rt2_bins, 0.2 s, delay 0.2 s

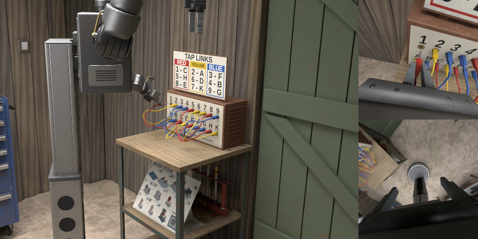R 379 -77 1444, 0 0 -100, 0 -100 0, 110. L 373 712 992, 67 38 -64, 49 -87 0, 15. Base. Camera 12 -1576 1510, 20 95 -26, 98 -20 2

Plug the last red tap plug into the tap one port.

0 128 128 128 128 128 128 0 128 128 128 128 128 128 254 128 128 128
